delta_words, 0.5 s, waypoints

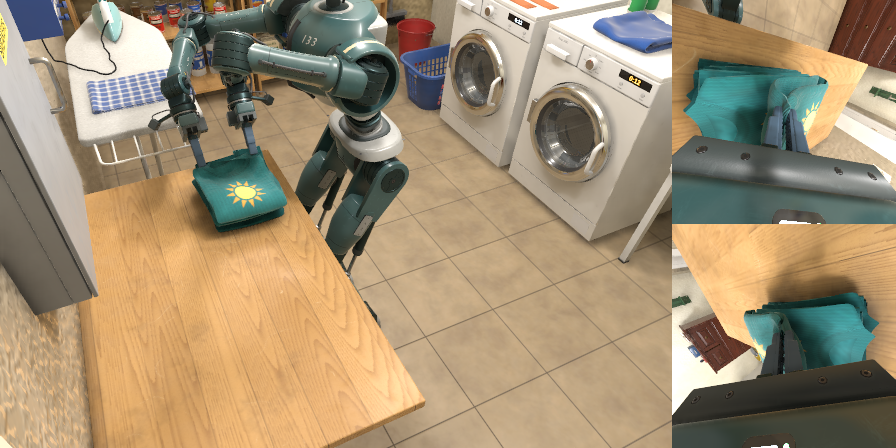R -362 803 1118, 31 74 -60, -30 67 68, 4. L -232 802 1172, 23 75 -62, 30 -67 -68, 7. Base. Camera 928, 0 68 74, 100 0 0

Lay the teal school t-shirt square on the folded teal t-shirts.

R left 8 down 19 away 20 tipnear 1 tipright 1 close 3 L left 8 down 19 away 20 tipnear 1 close 1 B500500500
